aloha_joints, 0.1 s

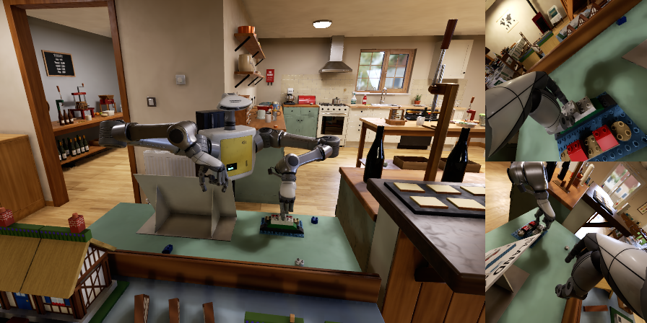R joints 123 112 -103 134 116 -58 -3, 460 -359 262, 0 0 -100, 71 70 0, 35, tips 13 15 134, 16 85 135, 7 47 80, -11 44 71. L joints 82 42 -82 125 50 -61 65, 540 -64 85, 0 -1 -100, -69 73 -1, 14, tips 15 -30 133, 17 -71 135, 7 -49 68, -11 -47 60. Torso joints 546. Base. Camera 1193 -796 637, -75 58 -30, 61 79 0
[1.440, 0.724, -1.437, 2.187, 0.871, -1.064, 1.143, 0.14, 0.015, -0.030, 0.133, 0.017, -0.071, 0.135, 0.007, -0.049, 0.068, -0.011, -0.047, 0.060, 2.139, 1.962, -1.801, 2.331, 2.030, -1.004, -0.046, 0.34, 0.013, 0.015, 0.134, 0.016, 0.085, 0.135, 0.007, 0.047, 0.080, -0.011, 0.044, 0.071, 0.546, 0.000, 0.000, 0.000]

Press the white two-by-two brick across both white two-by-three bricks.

[1.441, 0.727, -1.436, 2.191, 0.879, -1.067, 1.142, 0.14, 0.015, -0.029, 0.133, 0.017, -0.072, 0.135, 0.007, -0.048, 0.068, -0.011, -0.046, 0.060, 2.142, 1.963, -1.798, 2.331, 2.031, -1.007, -0.044, 0.34, 0.013, 0.016, 0.134, 0.016, 0.085, 0.135, 0.007, 0.047, 0.080, -0.011, 0.044, 0.071, 0.545, 0.000, 0.000, 0.000]
